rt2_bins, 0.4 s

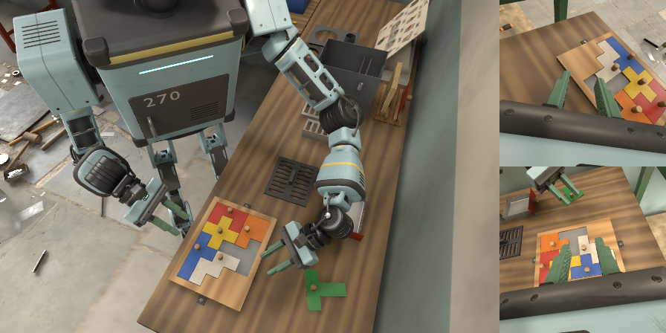R 374 -109 215, 57 58 -59, 71 -70 0, 37. L 522 77 116, -3 -82 -57, -100 2 2, 38. Base. Camera 771 -81 940, -55 23 -80, 38 92 0

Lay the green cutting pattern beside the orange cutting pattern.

0 128 128 128 128 128 128 168 174 208 112 130 125 201 167 128 128 128
